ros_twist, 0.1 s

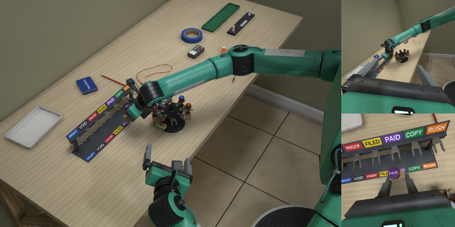R 836 -44 58, 51 -13 -85, -26 -96 -1, 39. L 570 264 277, 32 -93 -20, -88 -21 -42, 110. Camera 333 922 1129, 24 -68 -70, -94 -33 0

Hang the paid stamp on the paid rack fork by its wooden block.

right_twist: {linear: {x: 0.025, y: -0.029, z: -0.015}, angular: {x: 0.00, y: 0.00, z: 0.00}}
right_gripper: {position: 0.029}
left_twist: {linear: {x: 0.000, y: 0.000, z: 0.000}, angular: {x: 0.00, y: 0.00, z: 0.00}}
left_gripper: {position: 0.110}
